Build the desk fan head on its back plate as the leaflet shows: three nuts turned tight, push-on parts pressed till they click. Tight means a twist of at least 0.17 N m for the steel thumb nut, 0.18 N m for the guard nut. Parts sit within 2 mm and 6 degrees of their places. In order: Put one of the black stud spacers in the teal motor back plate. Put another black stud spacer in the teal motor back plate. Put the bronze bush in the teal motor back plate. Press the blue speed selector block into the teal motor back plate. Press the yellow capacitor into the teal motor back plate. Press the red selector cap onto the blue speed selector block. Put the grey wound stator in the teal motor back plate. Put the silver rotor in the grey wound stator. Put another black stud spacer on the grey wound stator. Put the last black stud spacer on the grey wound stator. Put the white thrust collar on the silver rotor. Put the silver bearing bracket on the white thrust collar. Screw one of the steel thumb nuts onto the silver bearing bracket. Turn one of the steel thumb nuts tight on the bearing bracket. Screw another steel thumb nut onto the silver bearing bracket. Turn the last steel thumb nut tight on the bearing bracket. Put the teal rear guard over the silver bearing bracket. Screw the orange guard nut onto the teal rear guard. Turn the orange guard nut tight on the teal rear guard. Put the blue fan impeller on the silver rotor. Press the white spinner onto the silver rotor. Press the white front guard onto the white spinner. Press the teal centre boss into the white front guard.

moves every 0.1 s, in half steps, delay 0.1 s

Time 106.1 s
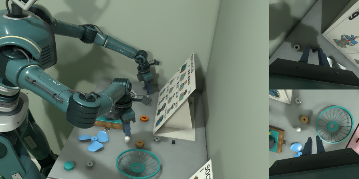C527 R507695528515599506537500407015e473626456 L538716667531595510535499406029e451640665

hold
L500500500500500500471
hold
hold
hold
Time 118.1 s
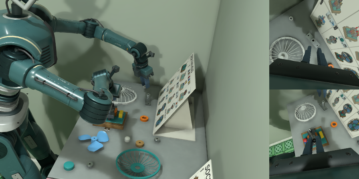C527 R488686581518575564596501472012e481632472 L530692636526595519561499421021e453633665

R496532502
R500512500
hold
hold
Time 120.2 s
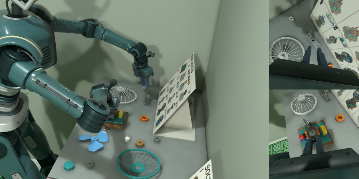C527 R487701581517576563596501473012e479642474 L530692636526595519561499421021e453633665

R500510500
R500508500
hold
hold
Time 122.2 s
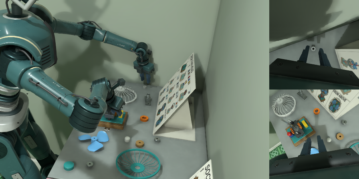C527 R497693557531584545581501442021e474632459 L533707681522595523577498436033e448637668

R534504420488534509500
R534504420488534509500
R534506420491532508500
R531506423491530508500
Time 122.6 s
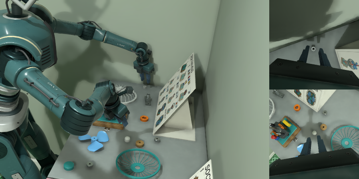C527 R504693542535588532567500425021e470630454 L533707681522595523577498436033e448637668

R524504435494526508500
R517502455495518506500
R508502476498510503500
R503500492
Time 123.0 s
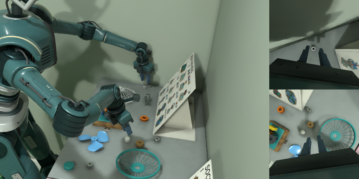C527 R508694530535591522553500415021e466628448 L533707681522595523577498436033e448637668

hold
hold
L501520498500498500500
L501538498
L501546498
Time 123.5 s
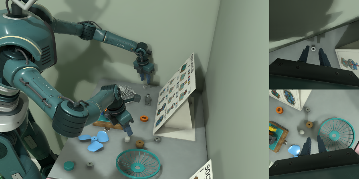C527 R508694529535591522553500415021e466628448 L533708681522595523577498436033e449637668

L502536501
L498522499
hold
L500500500
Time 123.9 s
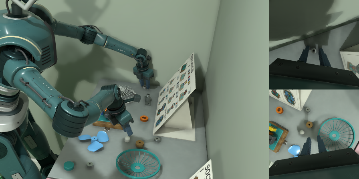C527 R508694530535591522553500415021e466628448 L533716681521595523577498436033e450641665

L502500501502500501467
hold
L500500500
hold
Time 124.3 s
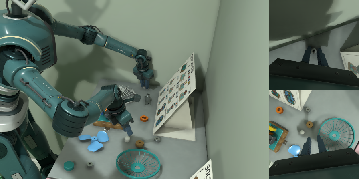C527 R508694530535591522553500415021e466628448 L533716681521595523577499436018e451641664

hold
hold
L500492500
L498484496
L491468476500504500500
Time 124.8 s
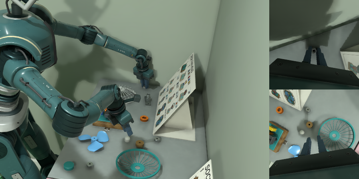C527 R508694530535591522553500415021e466628448 L533715681521595524577499436017e450640665

L479458451500508500500
L467456432500510500500
L461460422500512500500
L460462417499512502500
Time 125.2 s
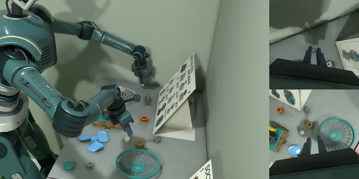C527 R508694530535591522553500415021e466628448 L528707669523595523573499432017e444636673

L460464414499512502500
L460466414499514502500
L460466414500514500500
L460464414500514500500
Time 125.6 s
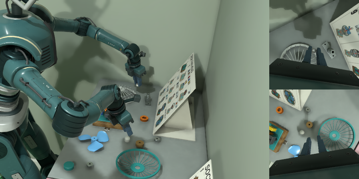C527 R508694530535591522553500415021e466628448 L520700654525595520567499426017e441634676

L460464417499512502500
L460466414499512502500
L461466412499514502500
L462466415500514500500
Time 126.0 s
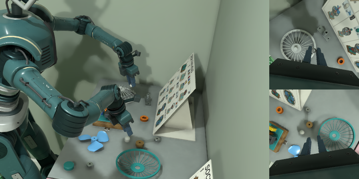C527 R508694530535591522553500415021e466628448 L512693636526595518560499420017e442632676

L462464415500512500500
L460464414499512502500
L460464414499514502500e533490473
L462466415500514500500e537488468
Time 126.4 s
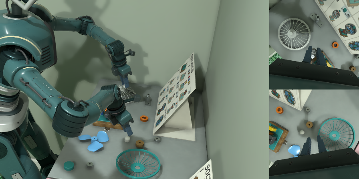C527 R508694530535591522553500415021e466628448 L502685616528595515551499414017e448631671

L460466414500514500500
L460466414500512500500
L462472418500512500500
L470488434499510502500
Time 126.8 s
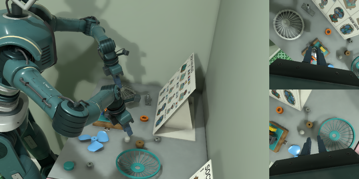C527 R508694530535591522553500415021e466628448 L494678600530595513543499410017e455630664

L478504456499508502500
L489510479
L496504492
hold
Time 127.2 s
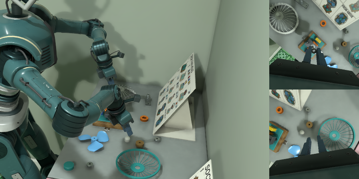C527 R508694530535591522553500415021e466628448 L489678590530595511538499407017e459630658

hold
L500520500
L502538501
L502540501
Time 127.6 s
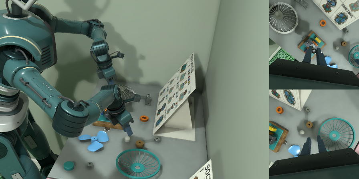C527 R508694530535591522553500415021e466628448 L489680590529595511538499407017e459632657

L500526500
L498516499
L499514502
hold
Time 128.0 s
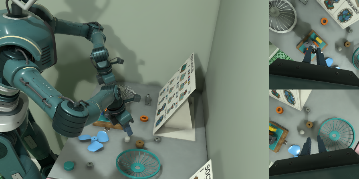C527 R508694530535591522553500415021e466628448 L489685590530595511538499407017e459634657

hold
hold
L501500498
L501504498
L498510499
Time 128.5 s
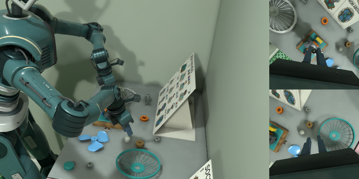C527 R508694530535591522553500415021e466628448 L490686590530595511538499407017e458635657

L498512499
L498512499
L500512500
L500512500
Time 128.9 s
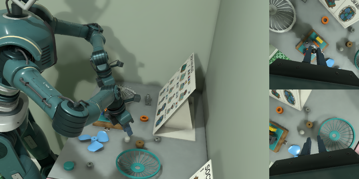C527 R508694530535591522553500415021e466628448 L489689590530595511538499407017e458636657

L500510500
L500506500
hold
hold
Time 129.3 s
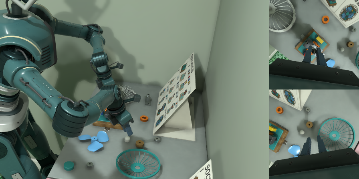C527 R508694530535591522553500415021e466628448 L489690590530595511538499407017e458637657

L500518500
L500536500
L500544500501502498500
L500540500
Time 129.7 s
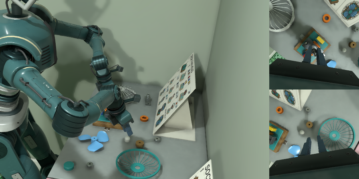C527 R508694530535591522553500415021e466628448 L490695590530595511538499407017e457638657

L500530500
L500520500
L500514500
L500510500
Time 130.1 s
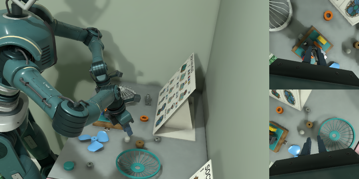C527 R508694530535591522553500415021e466628448 L490702590530595511537499407017e457641656

L500506500
hold
hold
L500500500500500500515
L500500500500500500508
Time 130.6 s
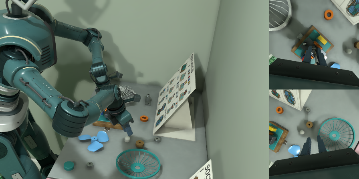C527 R508694530535591522553500415021e466628448 L490702590530595511537499407017e456642656

hold
hold
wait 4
L500492500
L500476500
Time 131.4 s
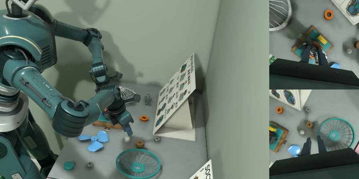C527 R508694530535591522553500415021e466628448 L489702590530595511537499407025e457642656

L500454500
L500434500
L500418500
L500404500
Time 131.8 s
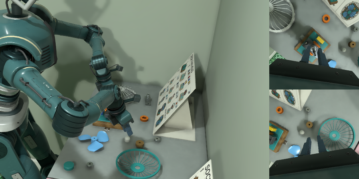C527 R508694530535591522553500415021e466628448 L489691590530595511537499407025e458638657

L511410511502500501515
L532428534500502503500
L549464555499502504500
L559502568498502503500
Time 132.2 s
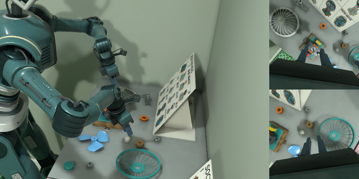C527 R508694530535591522553500415021e466628448 L495674596529595511536499407040e457627662

L561530572498504503500
L561540572499504504500
L560542569499504504500
L560544569
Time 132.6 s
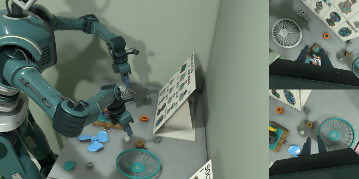C527 R508694530535591522553500415021e466628448 L506680609527596509534499406040e453628667

L561544572499502502500
L562542570498504503500
L560542569499504504500
L559542568499504504500
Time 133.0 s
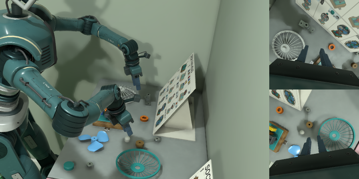C527 R508694530535591522553500415021e466628448 L520689624524597507532499405040e450630669

L559544568
L559544565499502502500
L550544556499502502500
L535538537499502502500
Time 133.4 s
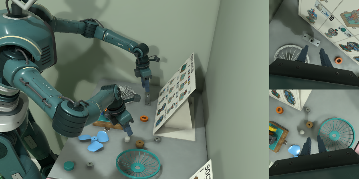C527 R508694530535591522553500415021e466628448 L532698638522597506530499405040e452633666

L520528520
L508514506
hold
hold
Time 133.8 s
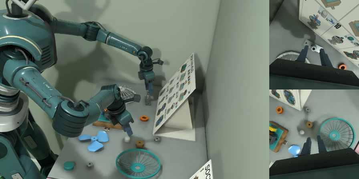C527 R508694530535591522553500415021e466628448 L536703642521598505529499404040e454635662

L500518500
L500534500
L500542500500502500500
L500536500
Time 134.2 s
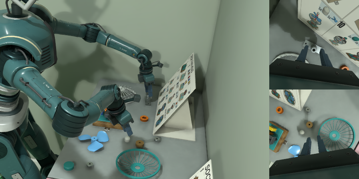C527 R508694530535591522553500415021e466628448 L536708642521598505529499404040e455637661

L498534499
L500530500
L500520500
hold
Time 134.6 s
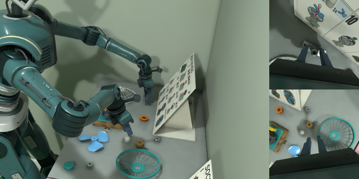C527 R508694530535591522553500415021e466628448 L536715642521598505529499404040e455641659

hold
L500500500500500500460
hold
hold
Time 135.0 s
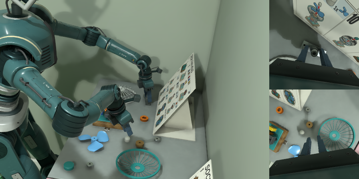C527 R508694530535591522553500415021e466628448 L536715642522598505529499404030e455641659

hold
hold
hold
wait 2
L500492500
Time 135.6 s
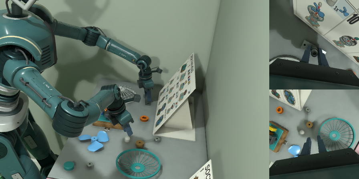C527 R508694530535591522553500415021e466628448 L536715642522598505529499404024e455641659

L498482496
L485462483
L470448467500502500500
L456442452500504500500
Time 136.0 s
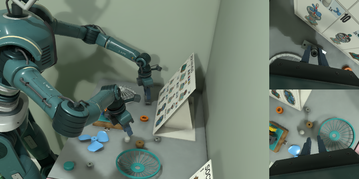C527 R508694530535591522553500415021e466628448 L533708638522597505528499404024e453637663

R500500500 L449446441500504500500
L445448437500504500500
L445448437500504503500
L443448436500506503500
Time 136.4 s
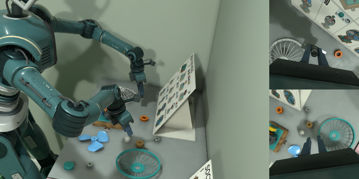C527 R508694530535591522553500415021e466628448 L523698627523597505525499403024e451634667

L445450437
L446448436500504500500
L444448435499504502500
L444448435499506502500
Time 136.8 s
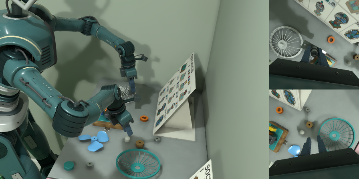C527 R508694530535591522553500415021e466628448 L510686613522597504522499402024e451630669

L444448435
L446448436500504500500
L445452437500504500500
L443460436499506502500
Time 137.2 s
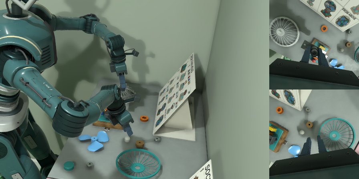C527 R508694530535591522553500415021e466628448 L499677601522597504519499402024e453627667

L446472439
L461502455500504500500
L481528475
L492526491
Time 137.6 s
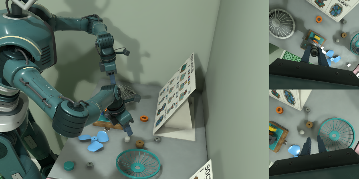C527 R508694529535591522553500415021e466628448 L489674590522597503516499401024e458626661

hold
L500500500
hold
hold
hold
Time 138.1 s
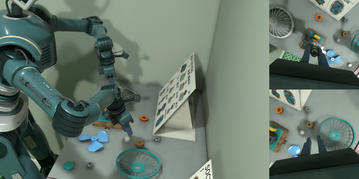C527 R508694530535591522553500415021e466628448 L489676589522597503516499401024e458628660

L500520500
L500538500
L500538500499500502500
L500524500
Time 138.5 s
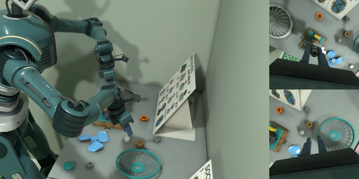C527 R508694530535591522553500415021e466628448 L489681589522598503516499401024e458630660

L500516500
L500512500
L500508500
hold
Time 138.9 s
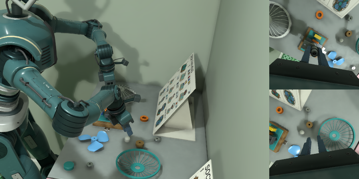C527 R508694530535591522553500415021e466628448 L489685589521598502516499401024e457632660

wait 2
L500500500
L500506500
L500510500503498500500
L499512502
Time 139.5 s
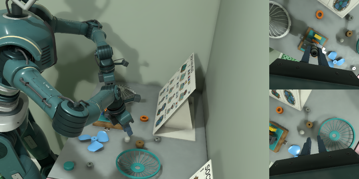C527 R508694530535591522553500415021e466628448 L489686589521598502516499401024e457632660

L500512500
L500512500
L500510500
hold
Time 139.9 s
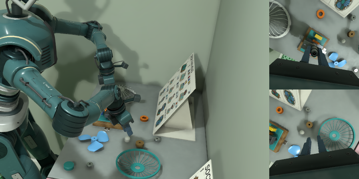C527 R508694530535591522553500415021e466628448 L489689590521598503517500401024e457634660

hold
L500500500
L500502500
L500508500498502499500
L500512500
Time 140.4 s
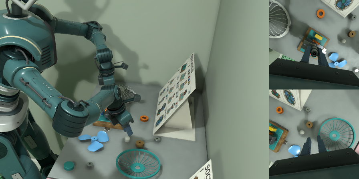C527 R508694530535591522553500415021e466628448 L489689590522598503517500401024e457634660

L500512500
L500510500499500502500
L500510500
L500512500
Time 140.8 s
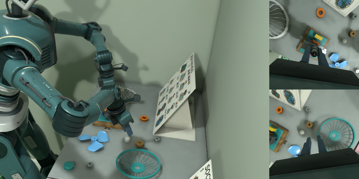C527 R508694530535591522553500415021e466628448 L489691589522598502516499401024e456635660

L500512500
L500512500
L500510500
L500510500
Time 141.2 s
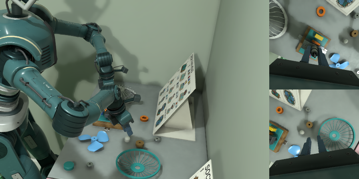C527 R508694530535591522553500415021e466628448 L489694590521598502516498401024e456636660

L500512500
L500512500
L500512500
L500510500
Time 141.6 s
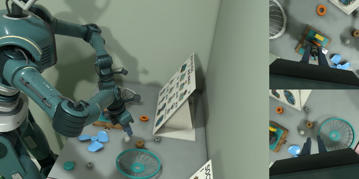C527 R508694530535591522553500415021e466628448 L489697590521598502516498401024e456637660

L500508500
hold
hold
L500500500500500500500
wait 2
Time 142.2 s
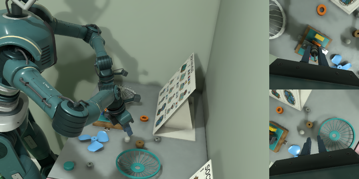C527 R508694530535591522553500415021e466628448 L489697590522598502516499401024e456638659

hold
R509502504498516503518 L500502500500500500514
R520508510495534506500 L500506500500500500508
R531512516496548509500
R534514518497556510500
